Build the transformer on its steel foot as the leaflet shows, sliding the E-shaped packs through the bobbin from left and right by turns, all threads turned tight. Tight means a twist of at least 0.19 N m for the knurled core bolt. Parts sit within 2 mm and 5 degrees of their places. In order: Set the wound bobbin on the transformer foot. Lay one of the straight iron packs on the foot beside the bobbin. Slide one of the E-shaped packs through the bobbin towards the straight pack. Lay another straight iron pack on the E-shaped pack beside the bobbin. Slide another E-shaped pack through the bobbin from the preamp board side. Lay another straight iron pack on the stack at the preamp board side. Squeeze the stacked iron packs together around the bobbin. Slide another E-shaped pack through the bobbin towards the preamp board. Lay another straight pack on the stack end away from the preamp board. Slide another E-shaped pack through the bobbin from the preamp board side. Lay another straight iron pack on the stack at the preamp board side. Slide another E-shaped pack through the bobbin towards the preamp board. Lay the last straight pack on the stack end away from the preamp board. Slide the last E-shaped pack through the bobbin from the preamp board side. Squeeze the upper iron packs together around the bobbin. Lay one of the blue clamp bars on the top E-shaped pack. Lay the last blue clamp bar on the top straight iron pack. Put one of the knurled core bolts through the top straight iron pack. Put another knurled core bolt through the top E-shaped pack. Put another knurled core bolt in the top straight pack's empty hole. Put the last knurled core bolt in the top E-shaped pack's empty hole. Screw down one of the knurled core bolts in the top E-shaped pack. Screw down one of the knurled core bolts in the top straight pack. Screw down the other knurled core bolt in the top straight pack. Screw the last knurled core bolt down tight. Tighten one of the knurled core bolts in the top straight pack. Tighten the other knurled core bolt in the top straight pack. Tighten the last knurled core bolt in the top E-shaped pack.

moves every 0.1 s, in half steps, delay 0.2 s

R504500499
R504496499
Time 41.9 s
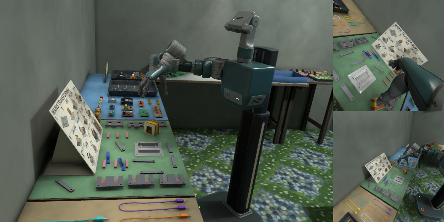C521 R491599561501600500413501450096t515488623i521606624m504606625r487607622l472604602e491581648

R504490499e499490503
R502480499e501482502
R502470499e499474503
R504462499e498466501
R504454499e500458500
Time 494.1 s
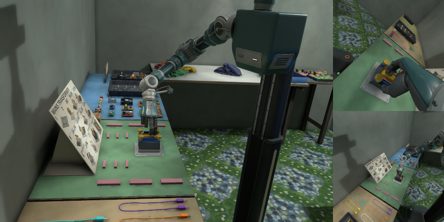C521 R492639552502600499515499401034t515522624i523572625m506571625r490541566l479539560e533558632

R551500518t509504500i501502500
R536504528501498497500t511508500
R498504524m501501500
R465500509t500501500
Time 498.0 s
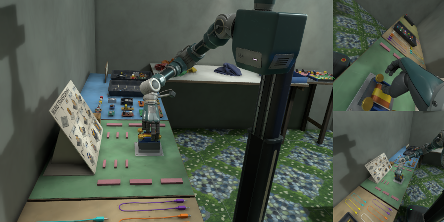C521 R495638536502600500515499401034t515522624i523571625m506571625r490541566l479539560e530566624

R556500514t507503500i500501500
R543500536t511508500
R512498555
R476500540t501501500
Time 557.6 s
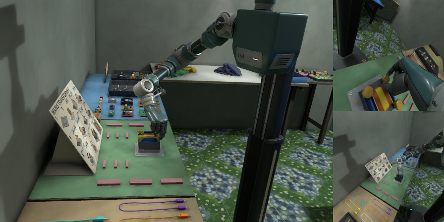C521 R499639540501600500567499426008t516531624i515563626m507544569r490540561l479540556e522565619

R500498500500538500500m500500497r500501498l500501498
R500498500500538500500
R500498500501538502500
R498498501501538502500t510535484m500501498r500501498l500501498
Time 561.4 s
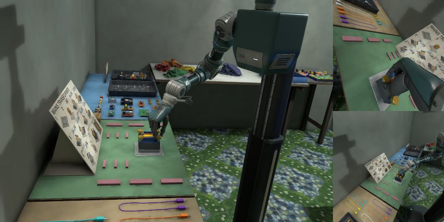C521 R499639540501600499429500429010t514530624i516565626m507545563r490543556l478542551e560576625

Rt500495499i500503499m500500501
Rt501492500i500507499m500499505r500499502l500499501
Rt501494500m500500506r500498506l501498505
Rt501497501i500503500m499500506r500498505l500499504
Rm499500506r500498504l500499503
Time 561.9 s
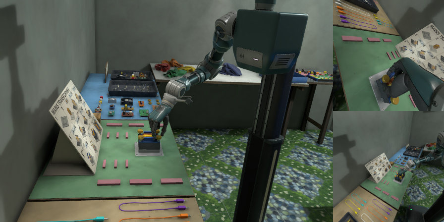C521 R499639540501600499429501429019t514523624i515571626m507544566r490542557l478541552e561577625

Ri500499500m500499505r500498503l501498503
Rr500499503l501499503
hold
Rr500500502
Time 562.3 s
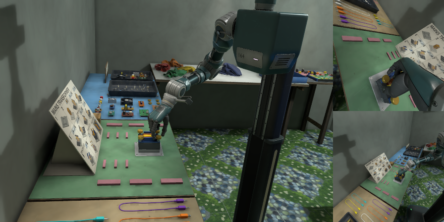C521 R499639540501600499429501429022t515521624i515573626m506543573r490539563l478538557e561577625

Rr500500502l500500501
Rr500501501l500500501
Rr500501501
R501502497
R501502497500502500500
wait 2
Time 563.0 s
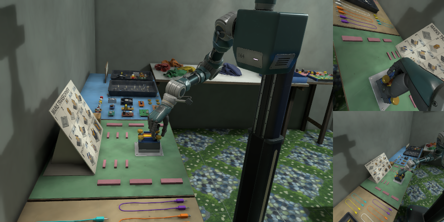C521 R499639540501600499429500429021t515521625i515573626m507543574r490540566l478539559e561577625

R500482500500494500500
R497466499500484500500
R489472498501468502500
R483488493500454500500
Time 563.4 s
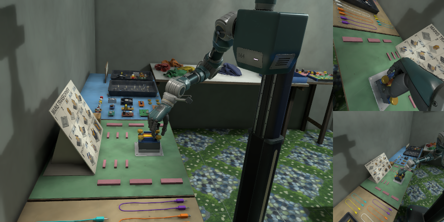C521 R499637540501600499431500428021t515521625i515573626m507543574r490540566l478539559e560576626

R481496494500448500500
R479498495500446500500
R482498496500446500500e418448498
R480498497500446500500e438470488
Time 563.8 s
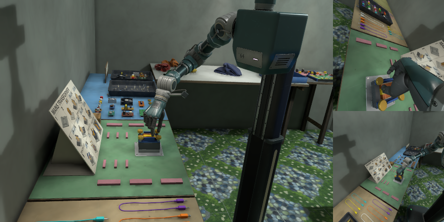C521 R495634539501600500459500409021t515521625i515572626m507543574r490540566l478539559e542564631

R482500496500446500500
R482498496500444500500
R483498495500444500500
R483498495498444501500
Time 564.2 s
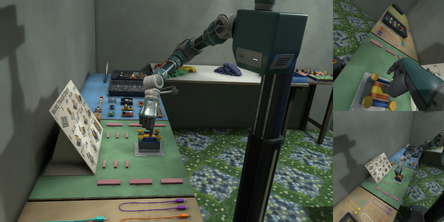C521 R490634539501600501498501400021t515521625i515572626m507543574r490540566l478539559e528557629

R485498493498444501500
R483498493500446500500
R483498495500446500500
R483498495500446500500
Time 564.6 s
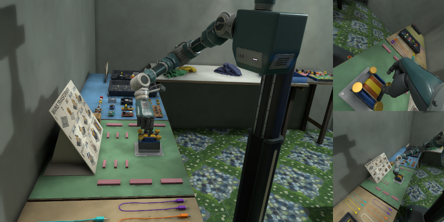C521 R486634538501600499539499408021t515521625i515572626m507543574r490540566l478539559e521562622

R483500495500444500500
R483500495500446500500
R486504497501452502500
R489512498503460501500
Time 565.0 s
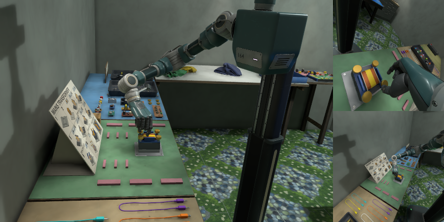C521 R482634537501600499573498431021t515521625i515572626m507543574r490540566l478539559e514566611

R493520498503476501500
R499524498
R504518501500498500500
hold
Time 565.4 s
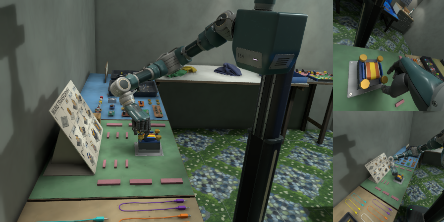C521 R479637537501600500587499451021t515521625i515572626m507543574r490540566l478539559e509569602

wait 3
R500500500t500505500i500495500
hold
Rt500505500i500495500
Rt500505500i500495500
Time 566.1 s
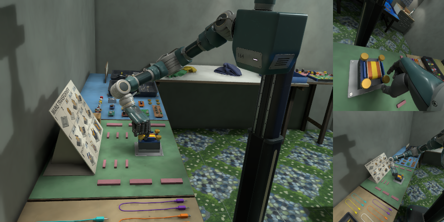C521 R479639537501600500587499451020t515523625i515571626m507543574r490540566l478539559e509570601

R503498501t500505500i500495500
Rt500505500i500499500
Rt500506498i500492498
Rt502520493i503477492m500500498r500500498l501501498
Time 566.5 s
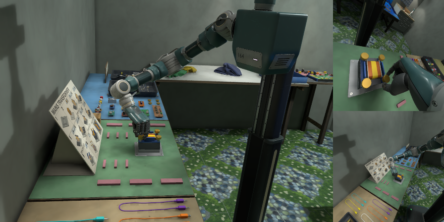C521 R479639537501600500587499451011t515529625i515566626m507543574r490540566l478539559e509570601

Rt504532486i507465484m500500497r500500497
Rt505536483i508462480m500500497r500500497l501501497
Ri508462481m500500497r500500497
Rm500500497r500500497l500500498
R503498501500502500500m500500497r500500497l500500498
R503498501500516500500m500500497r500500497l500501498
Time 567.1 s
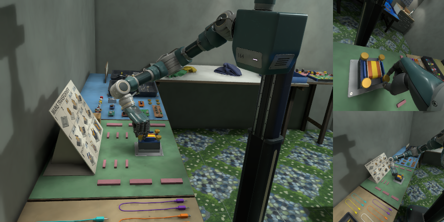C521 R479639537501600500587499451007t515532624i515564625m507543570r490540562l479540556e509570601

R503498501500530500500
R503498501500536500500m500500497r500501497l500501498
R502498499500536500500
R501498497500538500500
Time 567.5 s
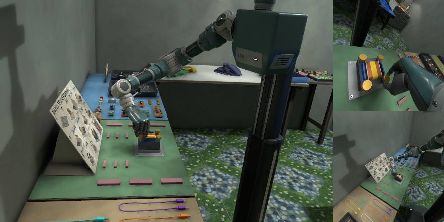C521 R479639538502600499581498442007t514532624i515565625m507543567r490540559l478541554e511570604

R499498498501538502500t509535483m500501498r500501499l500501499
R499498498501538502500
R499498498500536500500
R499498498498528501500r499501499
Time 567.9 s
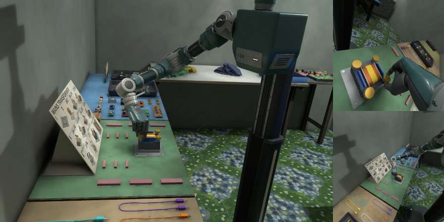C521 R479639538502600500562499422007t511532624i516564625m507544564r490541557l478541552e515569609

R499498498499518503500
R497498499501514502500t511535483m500501500r500501499
R497498499501514502500
R497498499501514502500
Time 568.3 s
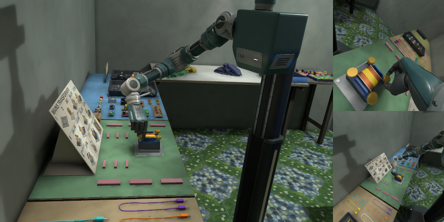C521 R480639538502600499545499411007t511532624i516564625m507544563r490542556l478542551e518568613

R499496498499512503500t512535483
R499498498498512501500
R499498498500514500500
R499496498501514502500
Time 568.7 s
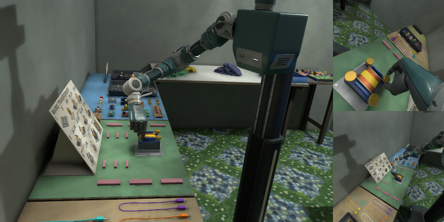C521 R479639538502600500537499407008t512532624i516564625m507545563r490543556l478542551e520568615

R500498500501512502500
R500498500501512502500
R500498500500514500500t512536482
R500498500500514500500
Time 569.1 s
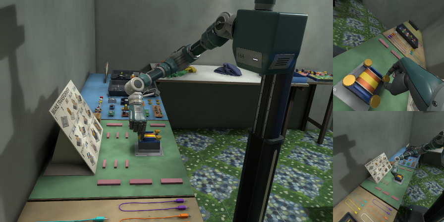C521 R479639537502600499528499404008t512532624i516564625m507545563r490543556l478542551e521567617

R500498500501514502500
R500498500501514502500e502490510
R500496500500512500500
R500496500500512500500
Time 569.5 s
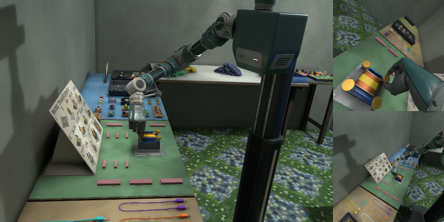C521 R479639537502600499520499402008t513532624i516564625m507545563r490543556l478542551e522567618

R500498500501514502500
R500498500501514502500
R500498500501514502500
R500498500500514500500
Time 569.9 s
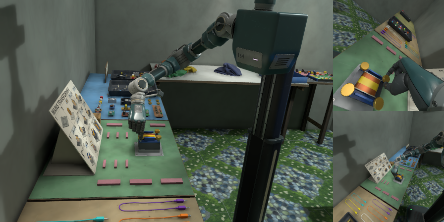C521 R479639537502600499511499401008t513532624i516564625m507545563r490543556l478542551e523565620

R500498500500514500500t513536482i507464482
R500498500501514502500
R500498500501514502500
R500498500500514500500
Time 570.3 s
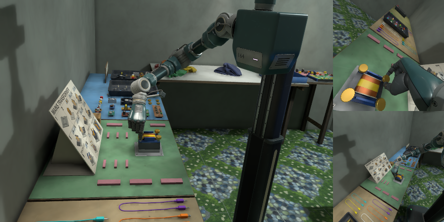C521 R479639537502600499500499400008t513532624i516564625m507545563r490543556l478542551e524565621

R502498499500512500500
R502498499501512502500
R502498499501514502500
R502498499500514500500
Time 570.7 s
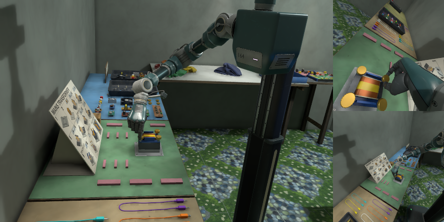C521 R479639537502600499491499400008t514532624i516564625m507545563r490543556l478542551e525564622

R502498499500514500500
R502498499500514500500
R502498499500514500500
R502498499500514500500
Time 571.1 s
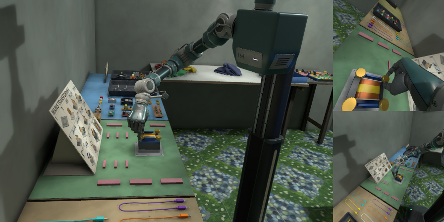C521 R479639537501600499482500402008t514532624i516564625m507545563r490543556l478542551e526564623

R502498499501514502500
R508498497502514499500
R511498496502516499500
R511498496499524498500
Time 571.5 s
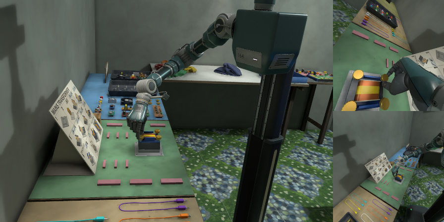C521 R478639538501600499473500404007t518532624i515562625m507545563r490543556l478542551e527564624

R511498496499530498500
R509498497499520498500
R509498497500508500500
hold
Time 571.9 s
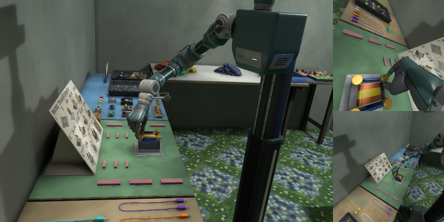C521 R478639538501600500457500409006t515532624i515562625m507545563r490543556l478542551e531566625

Ri507468484
R506498498500500500500
hold
Rt505534483i507470484
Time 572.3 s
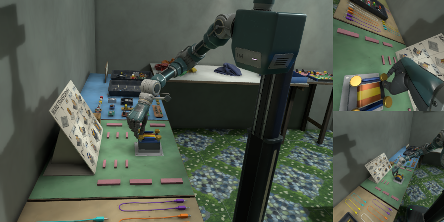C521 R477639539500600500454500411004t518534624i516560625m507545563r490543556l478542551e532567625

Rt499532484i506472484
hold
Rt500529486
Rt500523488i504481489m500499501r500500501l501499500
